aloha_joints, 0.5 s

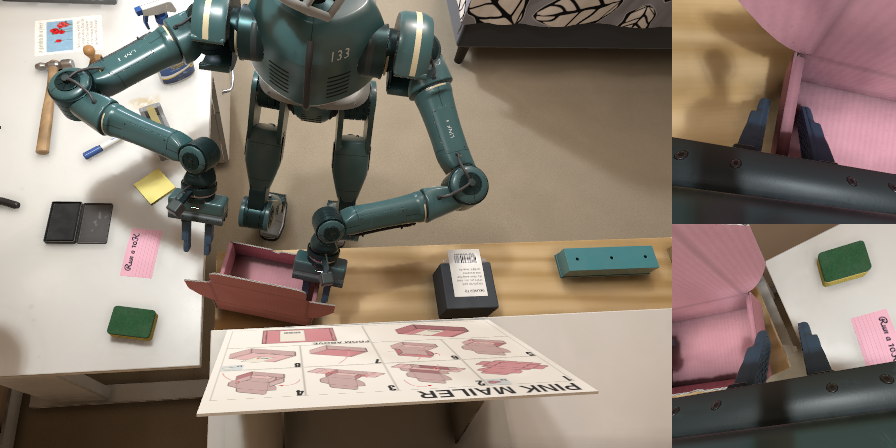R joints 84 51 -84 123 -126 84 75, 491 -186 180, 57 -3 -82, -4 -100 0, 32. L joints 73 28 -88 99 -138 74 71, 550 73 76, 55 -5 -84, -9 -100 0, 32. Torso joints 312. Base. Camera 909 66 1223, -44 3 -90, -10 99 8
[1.268, 0.496, -1.531, 1.730, -2.400, 1.295, 1.245, 0.29, 1.459, 0.894, -1.465, 2.146, -2.205, 1.458, 1.308, 0.29, 0.312, 0.000, 0.000, 0.000]

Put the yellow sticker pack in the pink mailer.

[1.382, 0.645, -1.457, 1.921, -2.284, 1.413, 1.254, 0.73, 1.459, 0.893, -1.465, 2.145, -2.205, 1.459, 1.308, 0.29, 0.313, 0.000, 0.000, 0.000]
